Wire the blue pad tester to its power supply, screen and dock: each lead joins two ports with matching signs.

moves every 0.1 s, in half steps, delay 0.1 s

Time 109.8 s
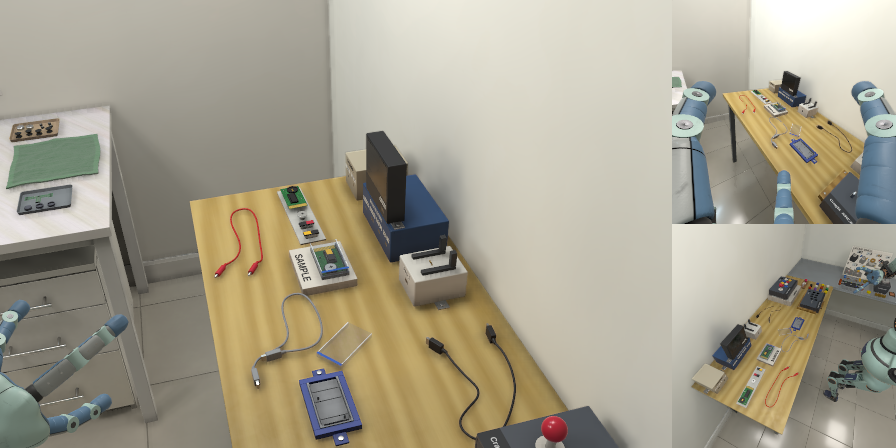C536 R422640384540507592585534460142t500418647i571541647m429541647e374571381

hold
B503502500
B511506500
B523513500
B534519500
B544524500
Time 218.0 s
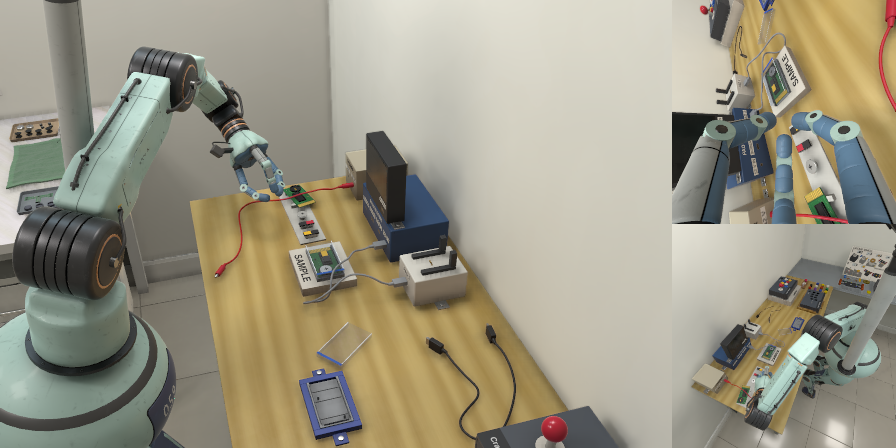C536 R457704560543555428479583551019t500482647i515509646m485509646e422624532

R461522445505564506500
R461530445505564506500
R463540444505564506500
R463550444505562506500
R471550456504550505500
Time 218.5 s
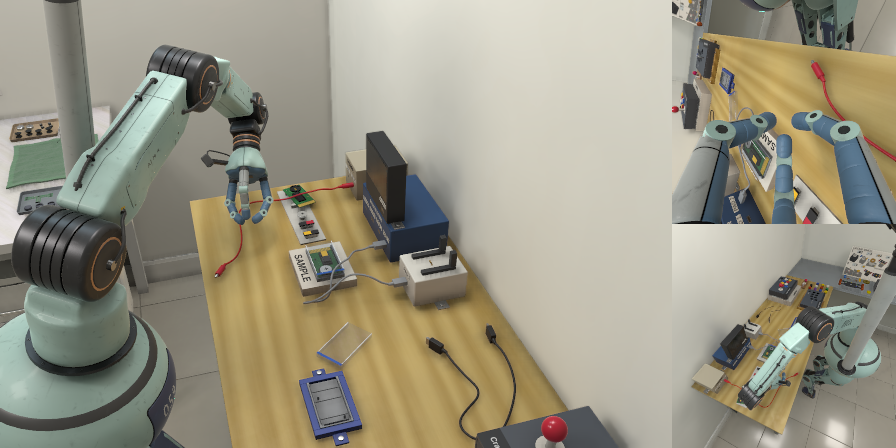C536 R445712545494560420507580559019t500482647i515509646m485509646e433622527

R480544472502532504500
R489528485501518502500
hold
hold
R488508484
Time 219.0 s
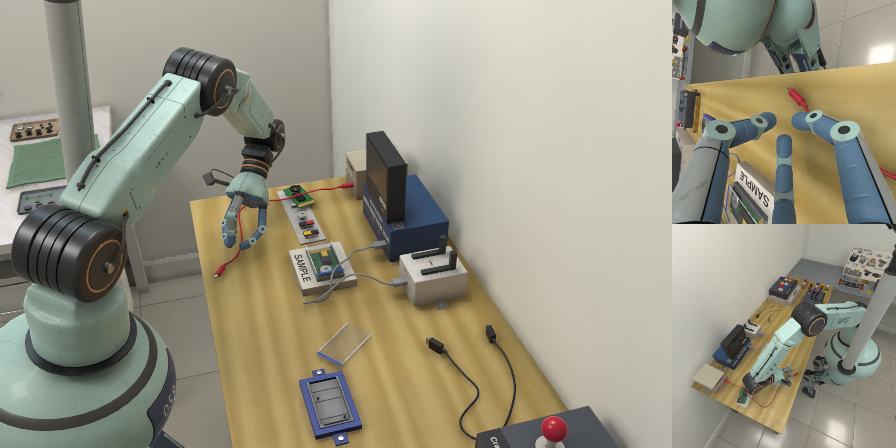C536 R440720540477561424518580558019t500482647i515509646m485509646e437623526

R472518469500502500500
R465520463
R469520466500504500500
R481522478
R494524492
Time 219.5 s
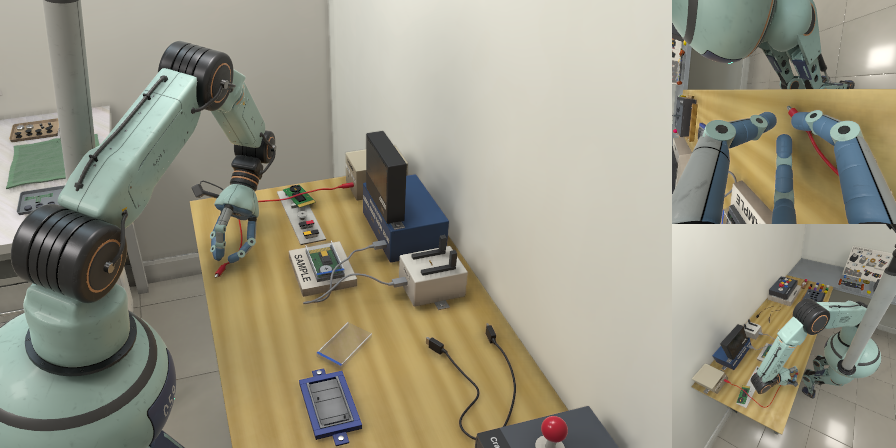C536 R433724532475561424519580557019t500482647i515509646m485509646e436620525

R500522500
R501516502
R500512500
R500510500
hold
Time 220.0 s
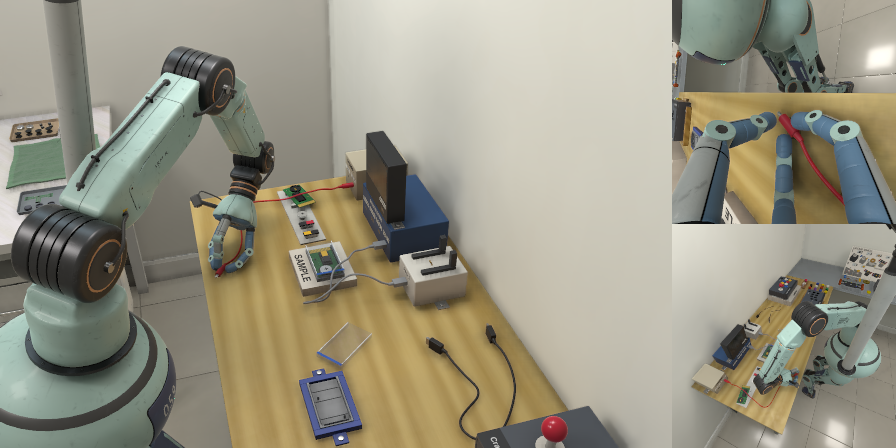C536 R433729532475561424519580557018t500482647i515507646m485507646e436623526

Rm499502501
R499504498t500505500i497501501m503501501
Rm503500501
Rt500505500i497501501m504500501
Rt500504500i496500501m504500501
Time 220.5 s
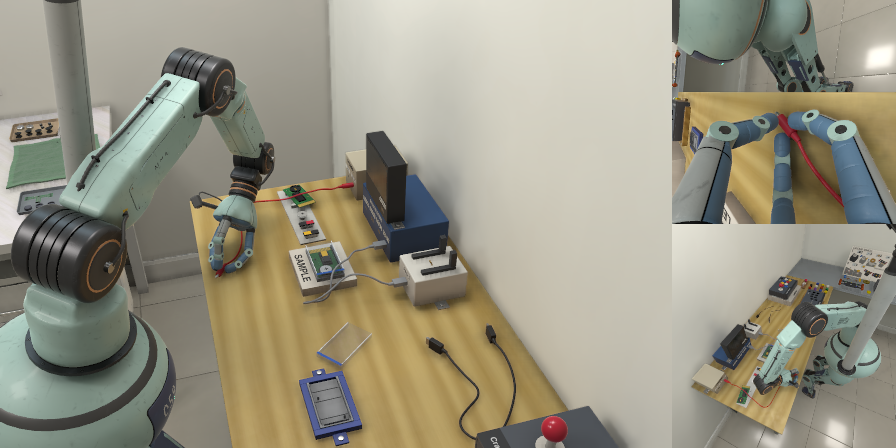C536 R433729532475561425519580558012t500486647i513505646m487505646e436623526

Rt500502499i498502499m502501499
Rt500503498i495500498m505500497
Ri495500497m505500497
hold
R500500500
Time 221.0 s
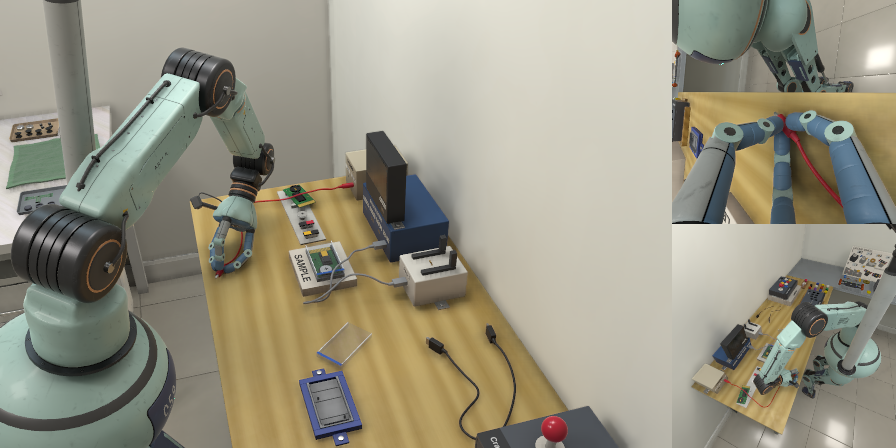C536 R433730532475561424519580557007t500491645i512504645m488504645e436623526

R500498500
hold
R500498500
R500496500
R500494500
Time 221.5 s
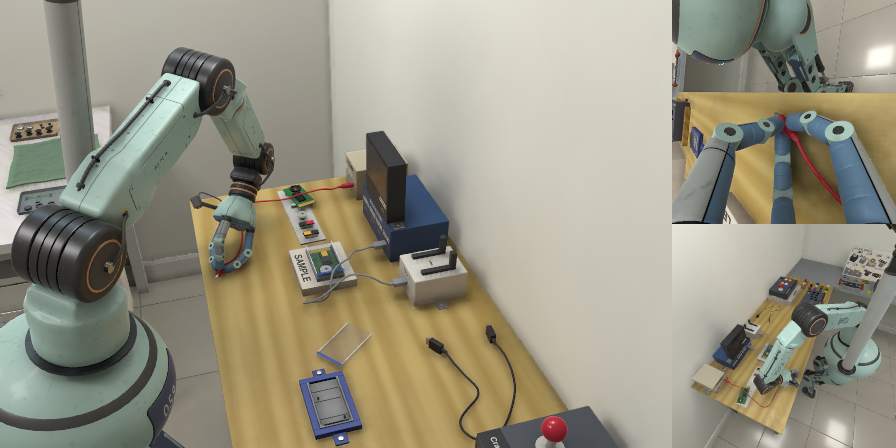C536 R433729532475561425519580558007t500491645i512504645m488505646e436623526

R500490500
R500480500
R500472500
R500480500
hold
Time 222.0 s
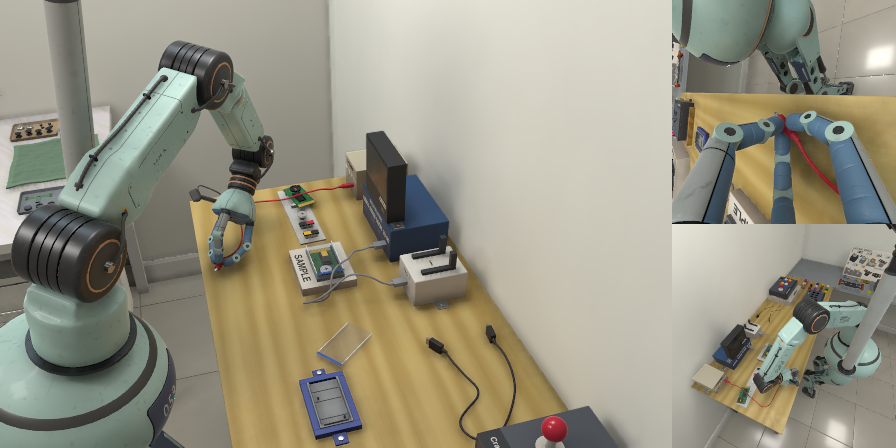C536 R433724532475561425519579558007t500491645i512504645m488505646e436619525

hold
R500500500
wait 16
R504484505
R510466511500498500500
R515448522500496500500
R521436532500490500500
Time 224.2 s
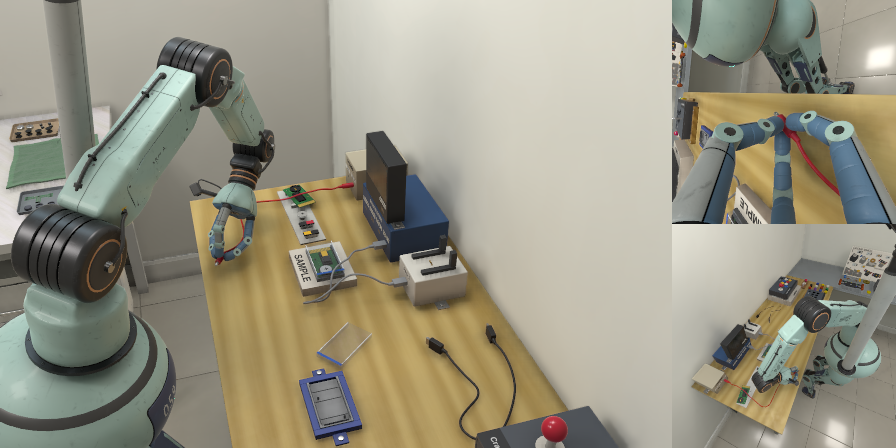C536 R434719533476561424519580558007t500491645i512504645m488505646e435616523

R530448541500474500500
R535464547500460500500
R535476552500454500500
R534480550500452500500
R535482547500450500500
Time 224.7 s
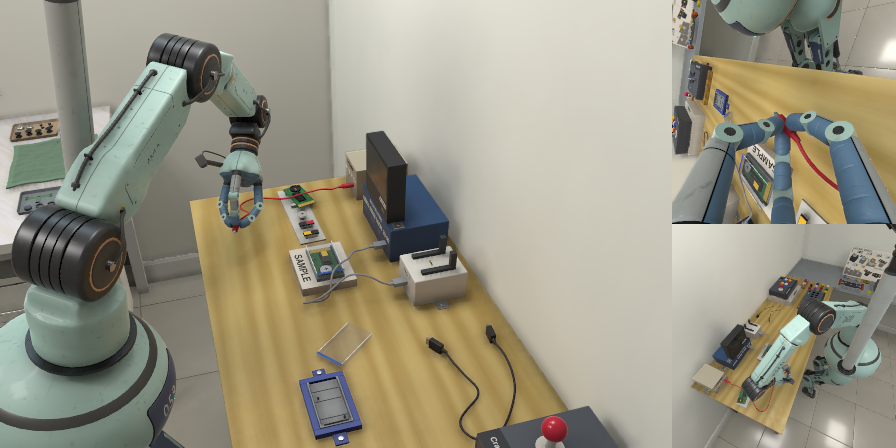C536 R444708545499561421500579561007t500491645i512504645m488505646e429618527

R538482548500450500500
R538482548499450498500
R538482548499450498500
R538484544500450500500
R542488542500450500500
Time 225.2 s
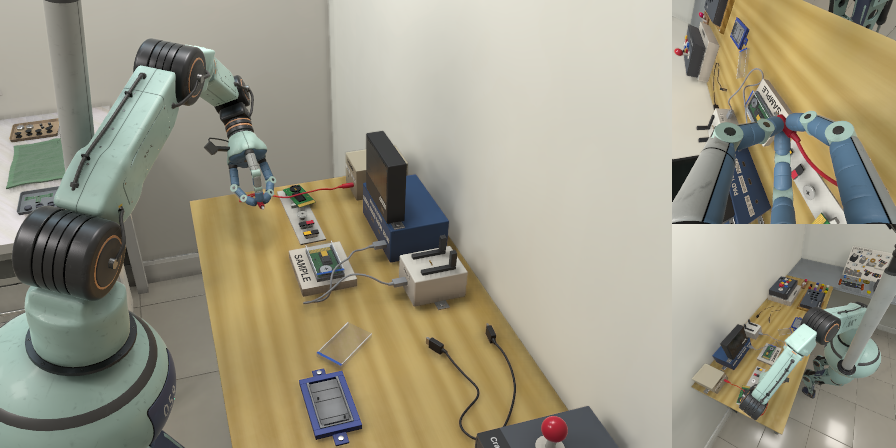C536 R455703559534561428473579555007t500491645i512504645m488505646e422619530

R546494538502450499500
R552498535502450499500
R555498532502450499500
R556500529502452499500
R556500531502450499500
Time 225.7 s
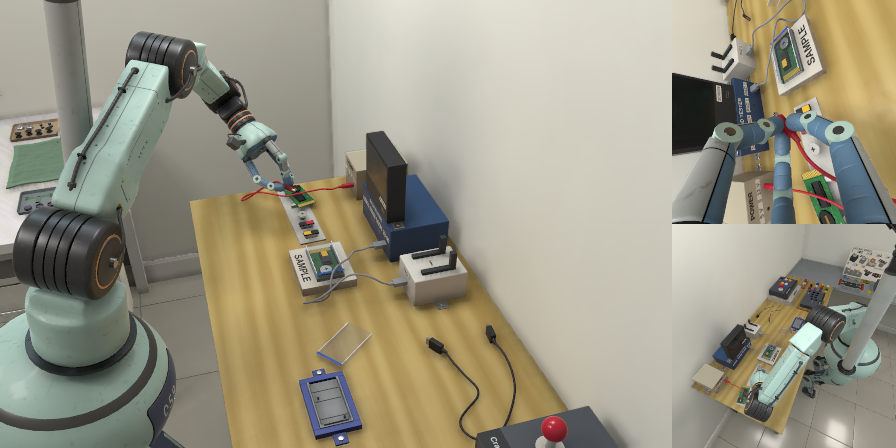C536 R469701569562561451452579538007t500491645i512504645m488505646e422614528

R556502529500450500500
R558504524500450500500
R556512516502452499500
R554524501502452499500
R552534489502450499500
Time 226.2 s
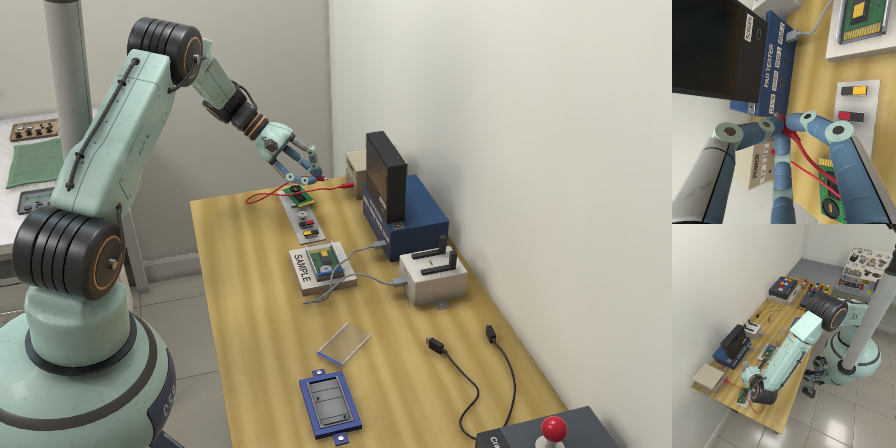C536 R485703577578561483440579513007t500491645i512504645m488505646e427606522

R551542481502450499500
R547548478501454502500
R541560483501464502500
R533570491500476500500
R522564499500488500500
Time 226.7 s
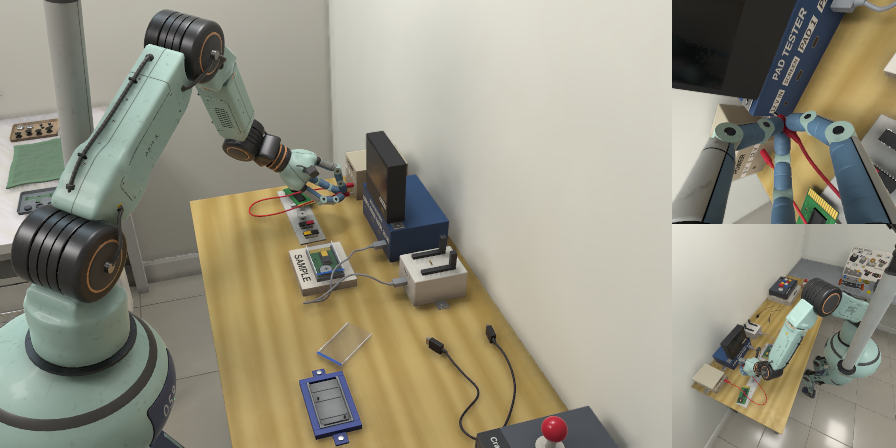C536 R497716574578561514440579489007t500491645i512504645m488505646e438607517

R512546501
R504524500
R502506499
hold
hold
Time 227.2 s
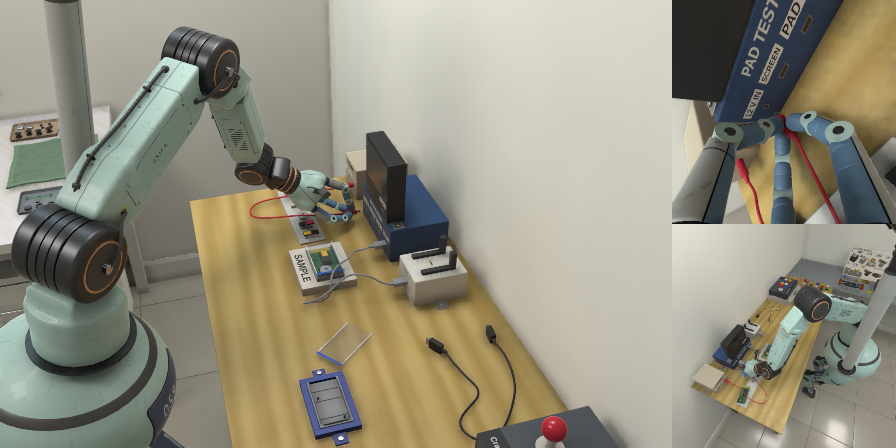C536 R499724574577561517440579487007t500491645i512504645m488505646e440612519

hold
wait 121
R496510497501494497500
R491518495501488497500
R494520496
R500516500
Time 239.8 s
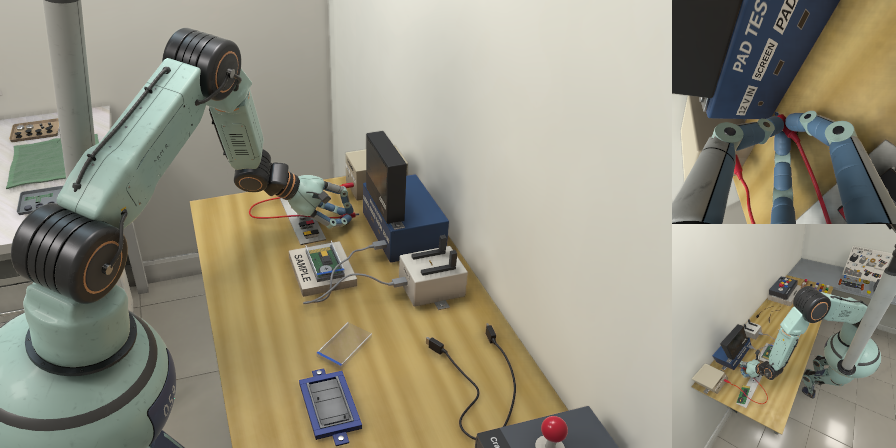C536 R498727573577560521442580484007t500491645i512504645m488505646e441613519

R503508501t500498500i498501499m502501499
R503500501t500494501i502503500m498503500
R503498501t500491502i504505501m496504501
R503498501i504504501m496504501
hold
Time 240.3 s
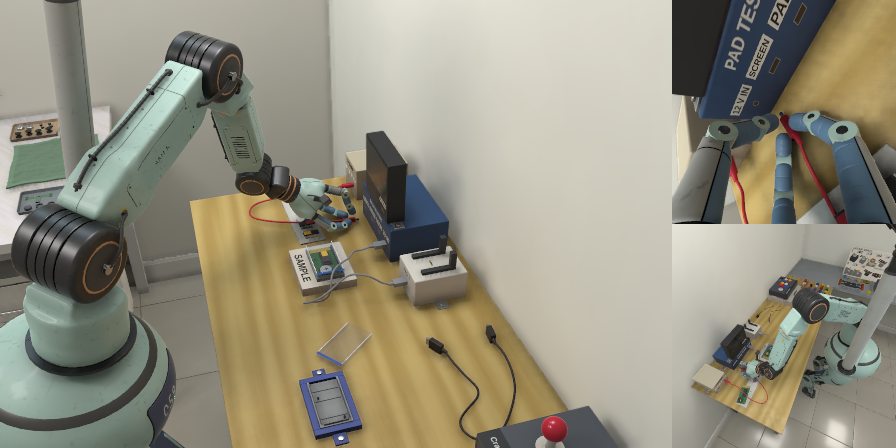C536 R499728573577560521442580484018t500483646i515508646m485508646e441614519

R497498499t500498500
R492500497
R488500497500498500500
R490502498
R493502499
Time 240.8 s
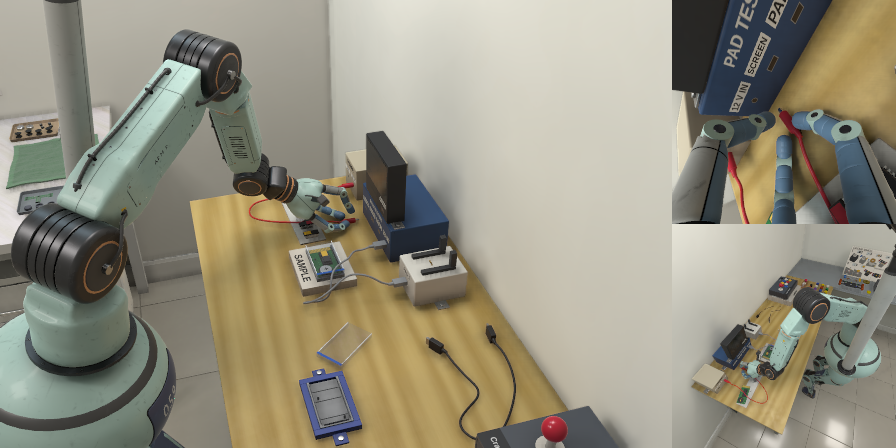C536 R497728573577560522442580484022t500481646i516509646m484510647e440613519

hold
hold
hold
R498500496500504500500
R497502495500506500500t500503500i497499500m503498500
R496504497500504500500t500503499i496498499m504497498
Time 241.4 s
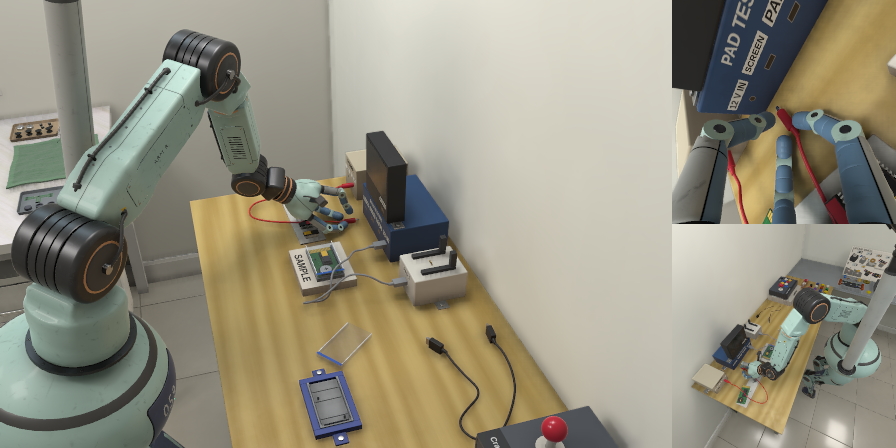C536 R496728572577560520441580485022t500481646i516509646m484510647e440613520

Rt500505498i493496497m507496497
R500502500t500505498i494497497m507496497
R500502500t500503499i497498499m503498499
Rt500502499i498499499m502499499
Rt500501502i501501503m500500503
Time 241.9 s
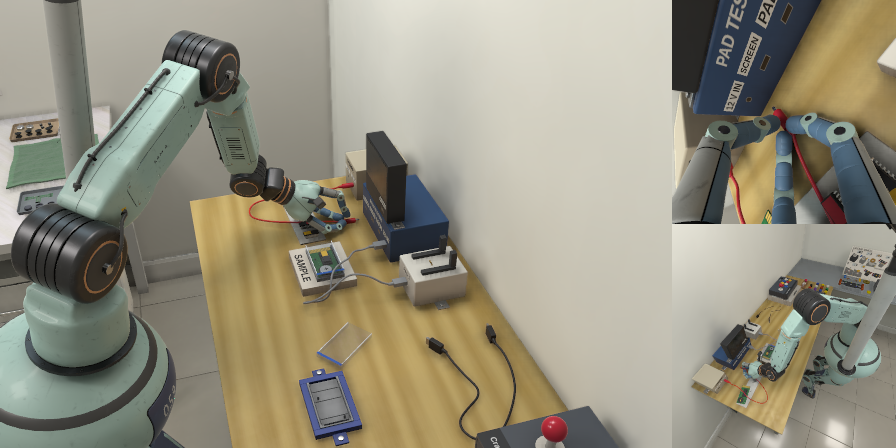C536 R496729572577560520441580486007t500487645i510505644m491505644e440614520

Ri500501503
Rt500501502i504503502m496503502
Rt500499500i500500499m501500500
Rt500503498i495497497m505497497
Rt500505497i492496497m509495496
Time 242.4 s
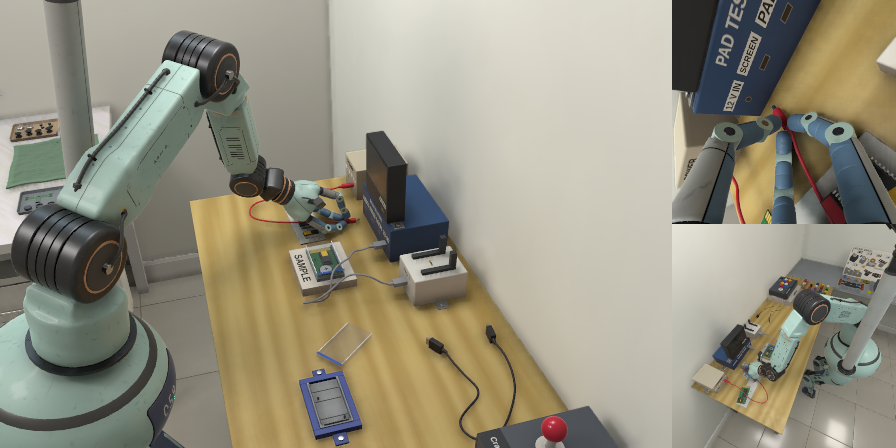C536 R496729572577560520441580485009t500488646i511506646m489506646e440614520

Rt500505498
hold
hold
hold
hold
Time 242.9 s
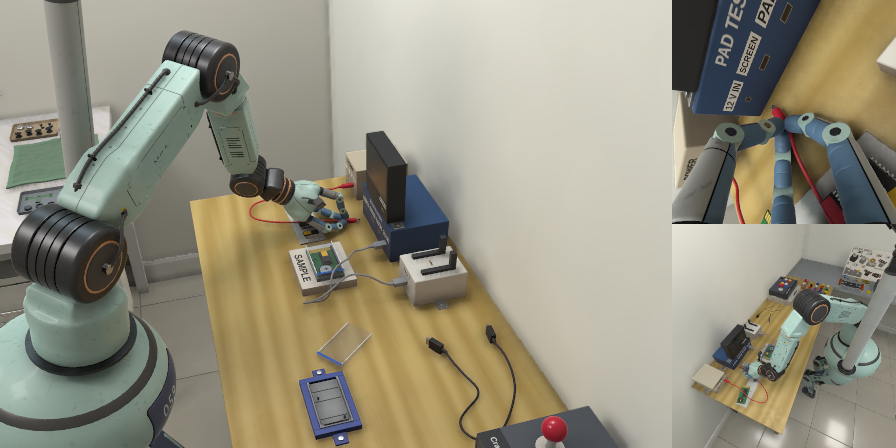C536 R496729572577560520441580485002t500492644i509504645m491503646e440614520

hold
R500498500
R500496500
R500492500
R500488500
R500484500
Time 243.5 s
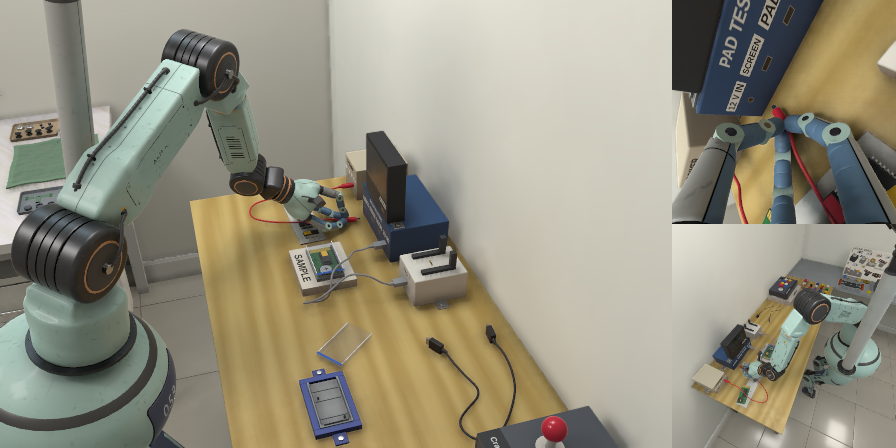C536 R496728572577560520441580485002t500492644i509504645m491503646e439613520

R500480500
R500478500
R500478500
R500482500
R500490500
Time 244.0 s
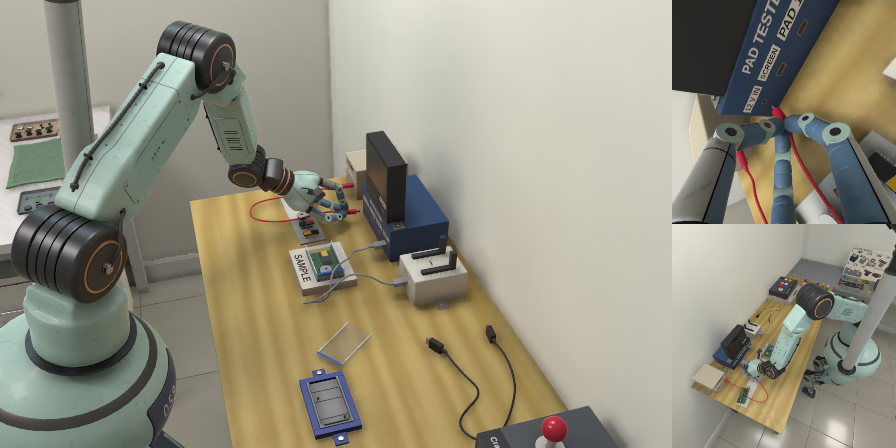C536 R496722572577560520441580485002t500492644i509504645m491503646e439608518

hold
hold
R506502504501498497500
R510504507502496495500
R512506507501494493500
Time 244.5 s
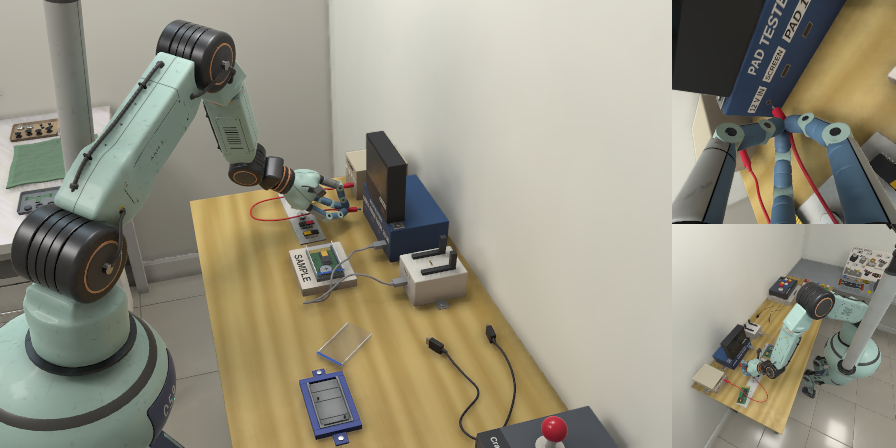C536 R497722573578559521443581485002t500492644i509504645m491503646e439609518

R511506506501494493500
R506504504
hold
hold
hold
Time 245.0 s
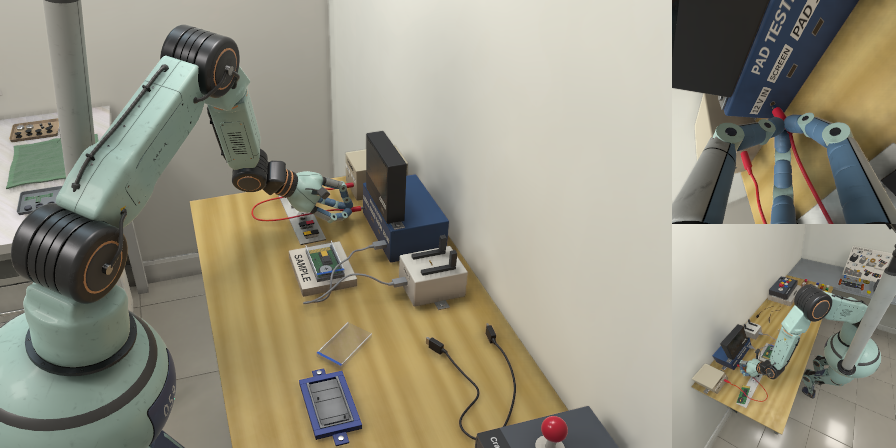C536 R498723574579556523446583484002t500492644i509504645m491503646e440611518

R504500500
R506502499499498498500
R506502499
R504502500
R505500502
R505500502
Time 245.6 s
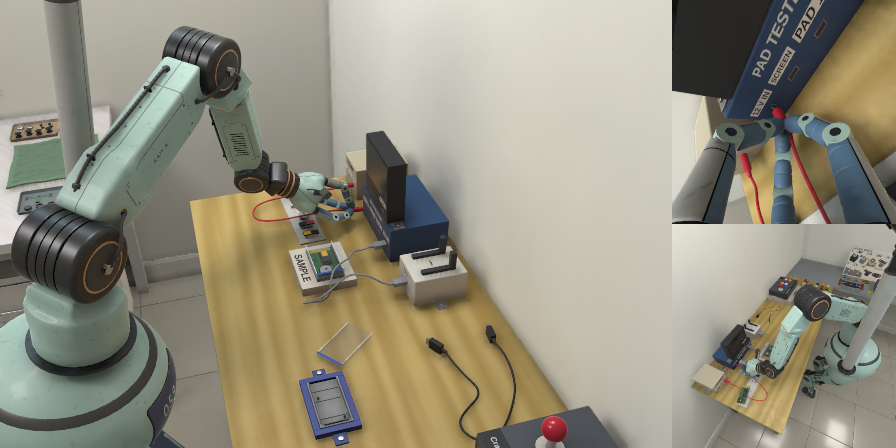C536 R500723574579556524447583483002t500492644i509504645m491503646e441612518

R505500502
R507500501
hold
hold
hold
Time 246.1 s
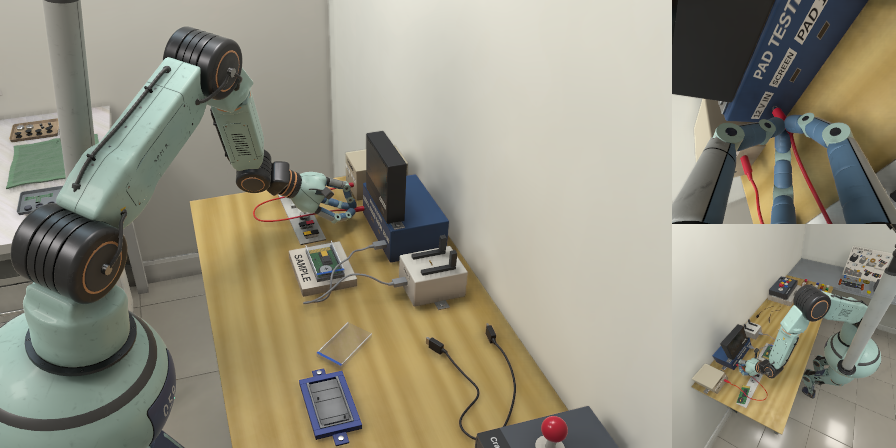C536 R501723574579556524447583483002t500492644i509504645m491504646e441612518

hold
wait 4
R505500502
R508500503
R510500502
R510500502
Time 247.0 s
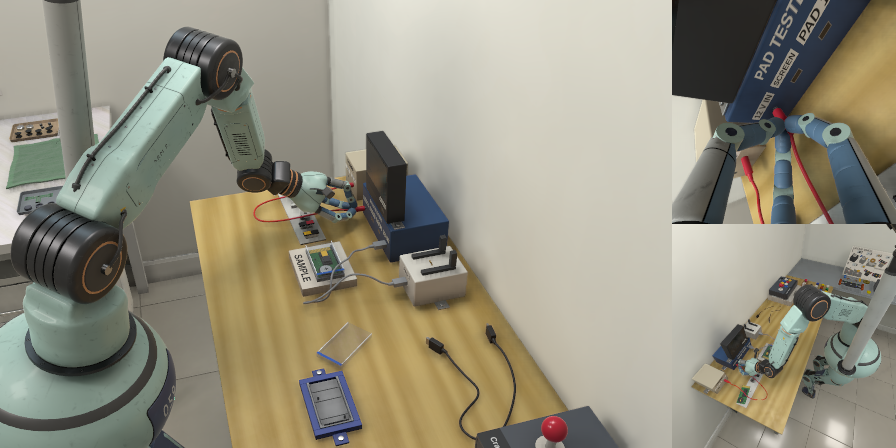C536 R501723574579556524447583483002t500492644i509505645m491504646e441612518

R510500502
R510500502
R511500504
R512498503
R514498502
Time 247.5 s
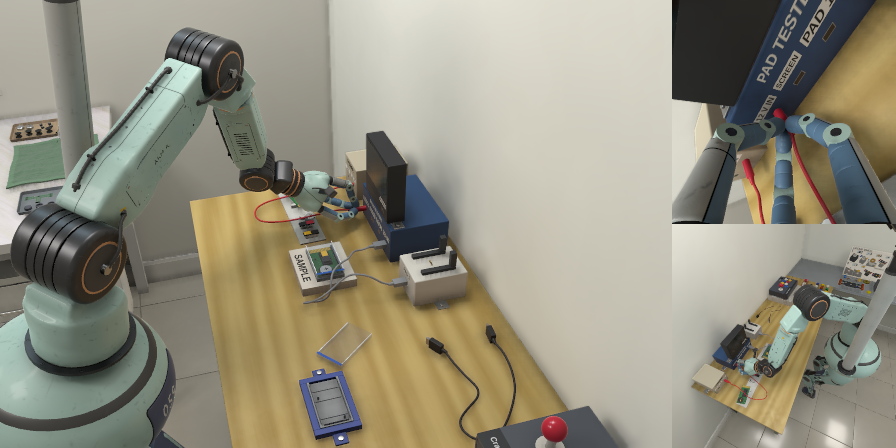C536 R502723575579556524446583483002t500493644i509506645m492505646e442612518

R515500504
R515500504
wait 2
R507502501
R500502500
R500502500
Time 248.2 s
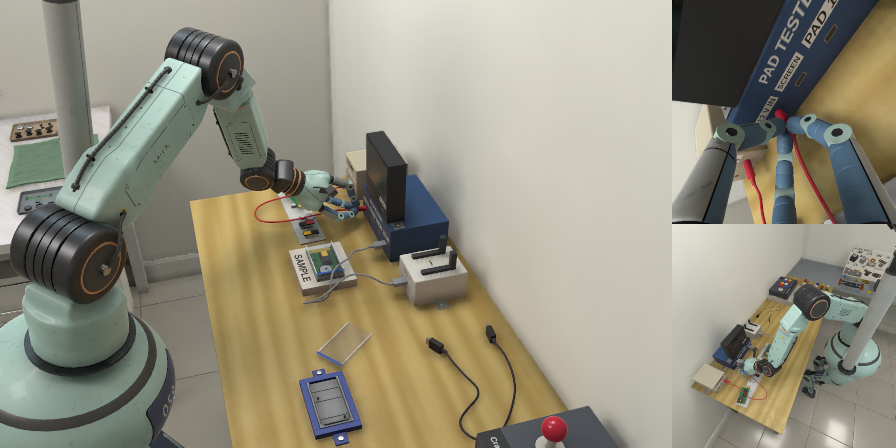C536 R502723575579556524446583483003t500493644i509506645m491505646e442612518

R500500500
Rt500497501i498498499m503499499
Rt500492502i503502500m497502500
Rt500489502i507504501m493505501
R503500501i507504501m492505501
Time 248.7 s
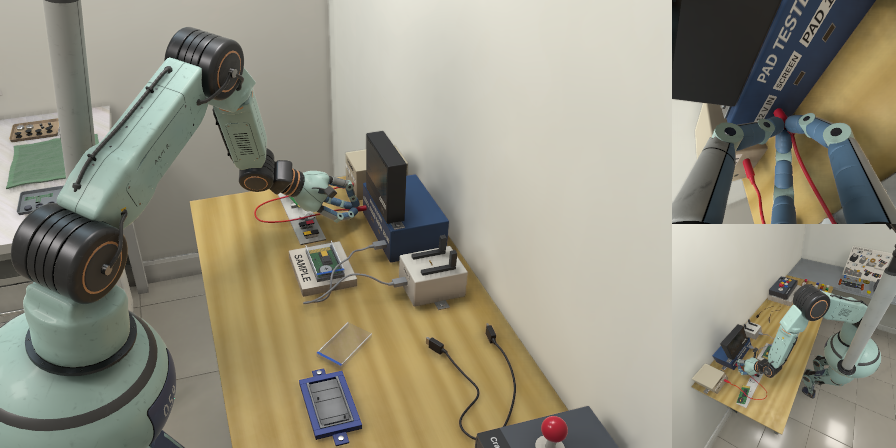C536 R502723575579556524447583483008t500488645i510506645m490505646e442612518

Ri506503501
Ri503502500
Ri501501500m499500500
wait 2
R499500498
R495500498
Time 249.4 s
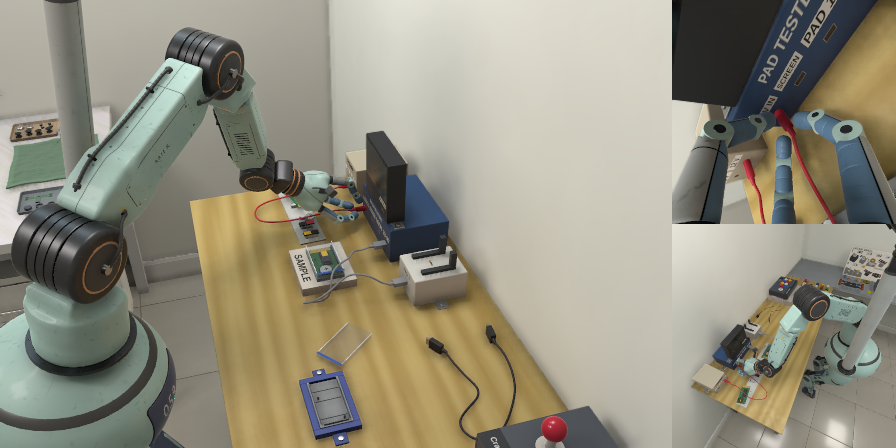C536 R502723575579556524447583483022t500481646i517510646m483509647e442612518

R489496496
R480482496
R473468495
R472464493
R477468493
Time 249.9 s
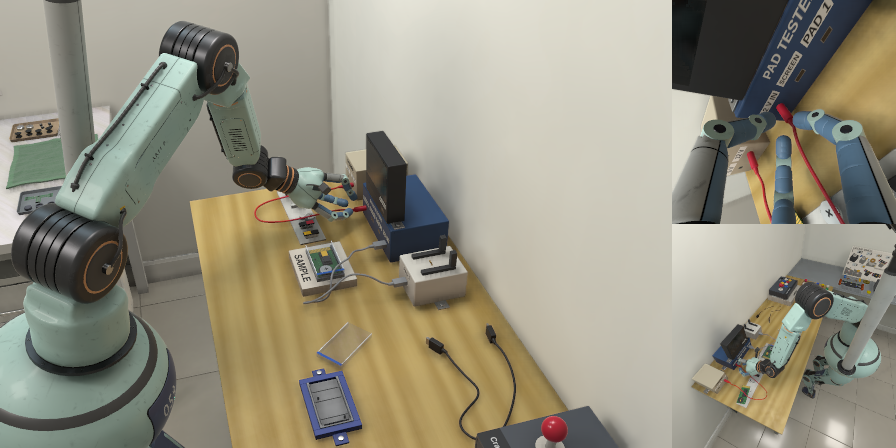C536 R498718573579556524447583483022t500481646i517510646m483509647e438606516

R488482497
R497494499
hold
hold
R487500501496490506500t500503500i497498500m503499500
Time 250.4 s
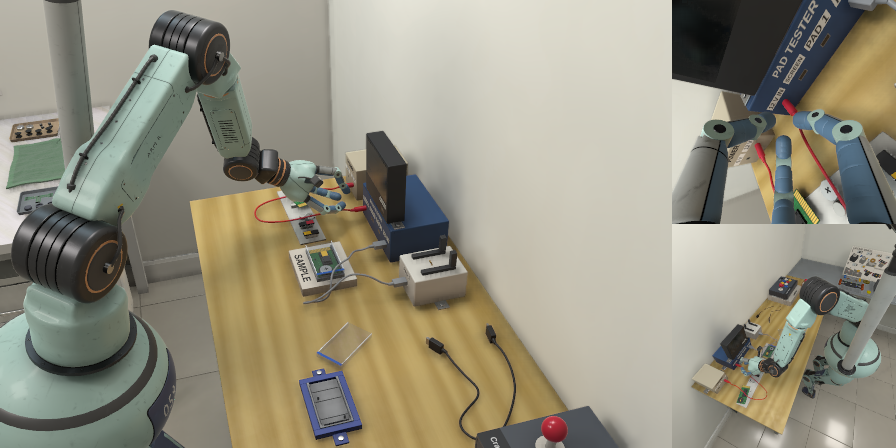C536 R495715573579556524447583483022t500481646i517510646m483509647e437604516

R472502502493478512500t500503499i496498499m505498498
R458504504491464518500t500502500i498498500m503499500
R445506506486452522500t500502500i497498499m504498499
R437508507485448525500t500499501i501500501m499500501
R438512509485450525500t500502499i496498498m503498498
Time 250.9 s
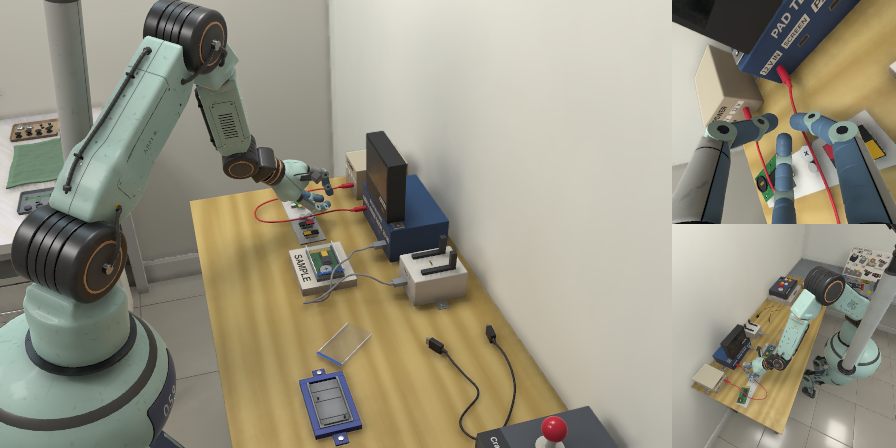C536 R482717574558571541445571456014t500484646i513507646m487507646e438595509

R448520507488460521500t500499501i501501501m499501501
R460524505493474514500
R478518504496488506500t500499501i502501501m498501501
hold
R500500500
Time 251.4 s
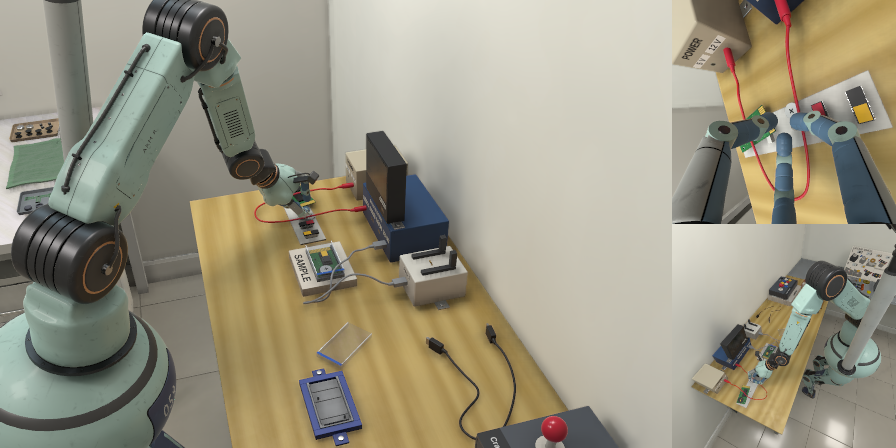C536 R473721576541579546448562441016t500484647i514508646m486508647e438594507

hold
hold
hold
R510508517
R520514533
R520520528501500502500
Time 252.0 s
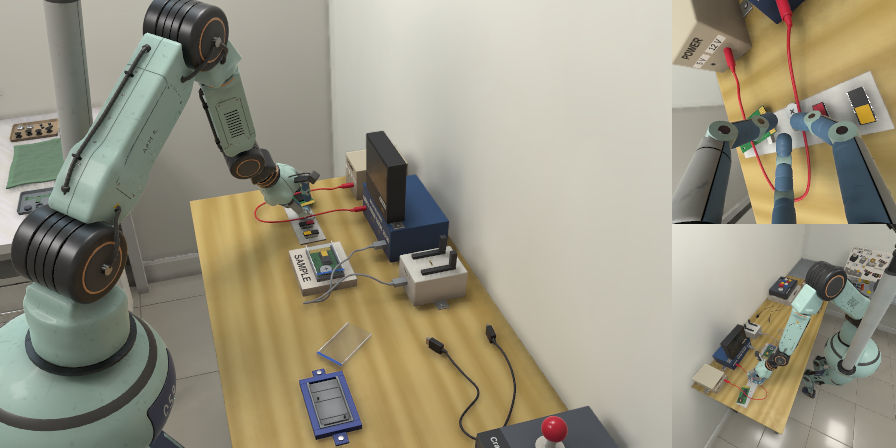C536 R475722578541579546448562441016t500484647i514508646m486508647e439597509

R511520515
R504518505
R502514499t500495499i505503500m495503500
R504506498t500492499i507504500m492504500
R505500497i507504500m493504500
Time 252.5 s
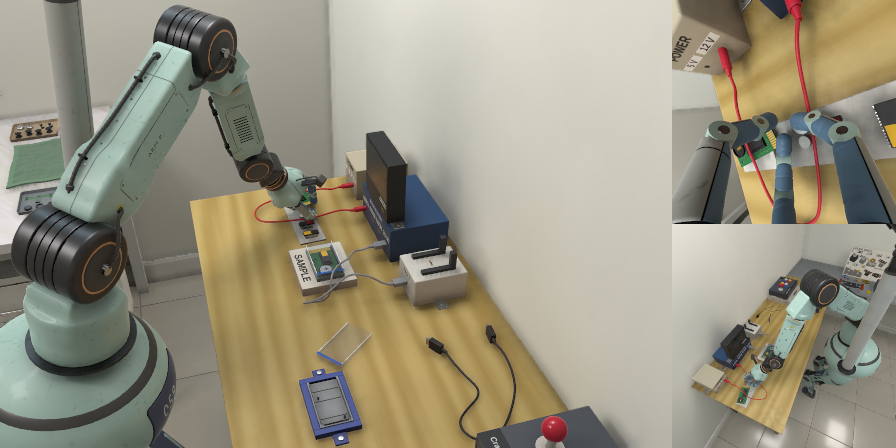C536 R477727581540579547448561441020t500481646i515508646m484509646e441601511

R505500497t500496500i507505501
R505500497i506504501
R506500499i505505501
R506500499i504505502
R504504500i504504502
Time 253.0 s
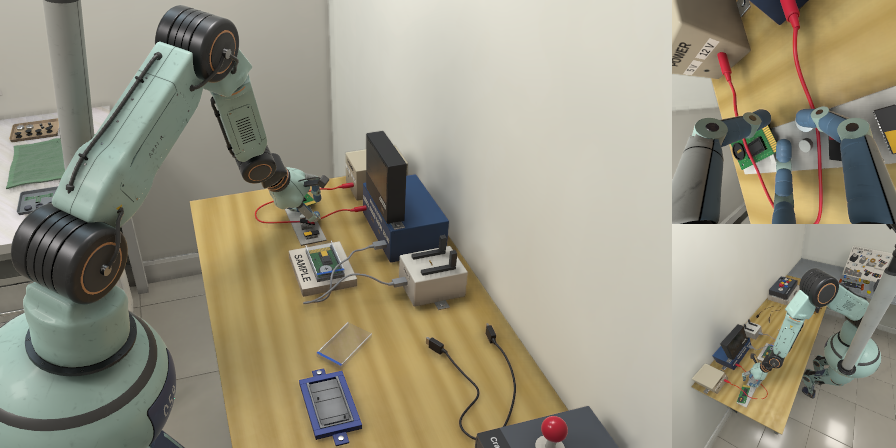C536 R478726580540579547448562441033t500476646i521511645m478512647e442601510

R502508499i503504502
R500510500
R498510501
R498508501i501506502
Ri501507502
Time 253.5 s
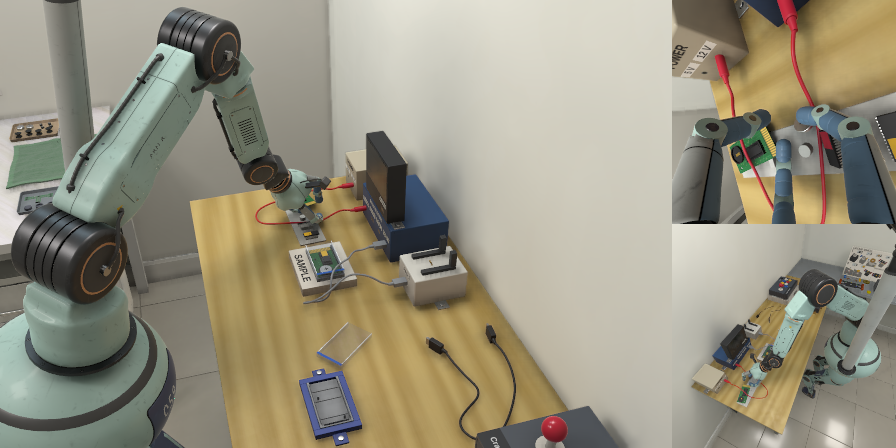C536 R479727580540579547448562441033t500476646i523509646m479511646e442601511

Ri500508502
Ri500509502
Rm500502501
R498502501i500510502
R498496501i499510502
R498492501i499510501
R500490500i499509501
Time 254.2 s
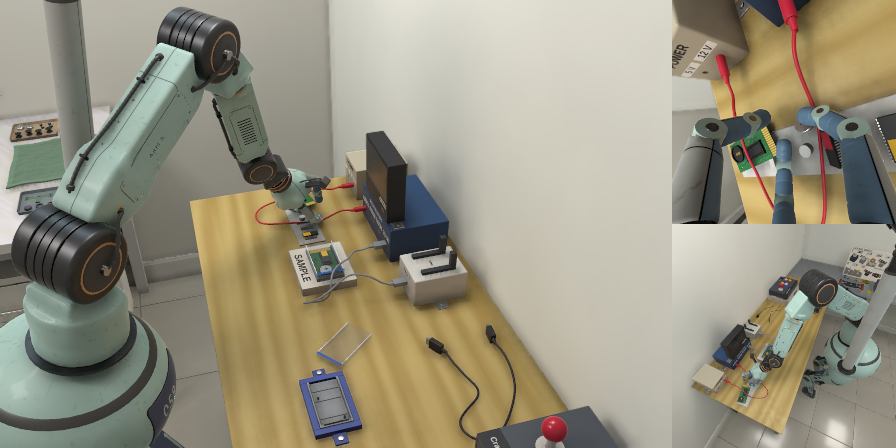C536 R479726580540579546448562441034t500476646i522513647m479513647e442600510

R500484500m500499499
R498476501i499503500
R490470502i500496499m500499500
R486468504i500493499
R490480502
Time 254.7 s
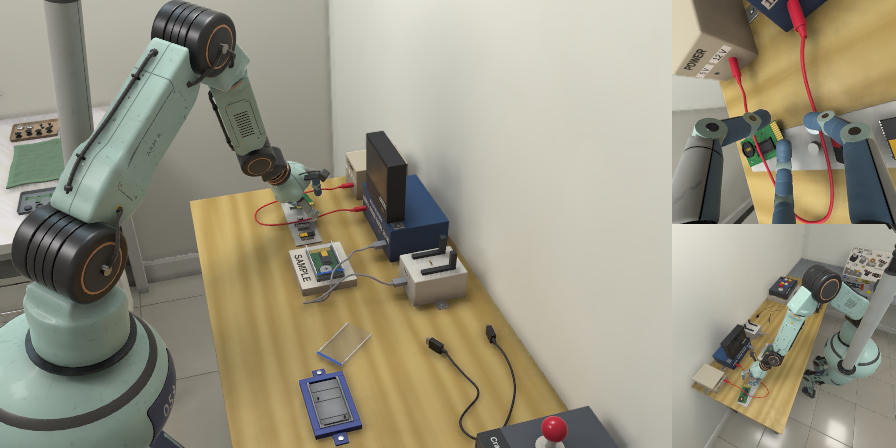C536 R478720580540579547448562441035t500476646i521518647m479512647e440596508

Ri500496499
hold
R500500500
R500496500t500504500i496497500m505497500
R501478493
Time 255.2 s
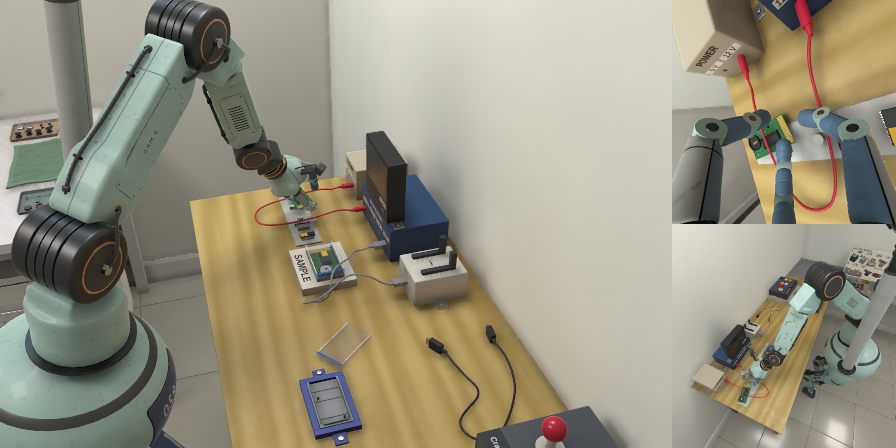C536 R477718581540579547448562441032t500476646i521512646m479512647e439595507

R503458483500504500500t500504500m505497499
R515442460501518497500t500504500i496497500m504498499
R528436441501532497500t500501500i499499499m502499499
R540446424498544496500t500503499i495497498m506497498
R549464415496552497500t500502500i498499500m501499500
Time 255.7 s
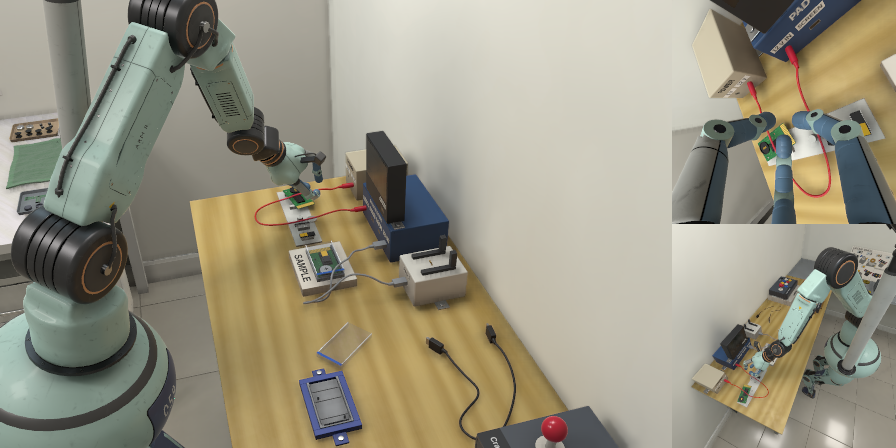C536 R483704568551578538438563453019t500481646i516509646m486508646e436584497

R553474411495558498500t500502499i497498499m502499499
R553478411493562499500t500503499i496498499m503498499
R552482414492564502500t500501500i499500500m501500500
R551484416493562503500t500502500i497499499m503498499
R551488419493562508500t500497501i502502501m497502501
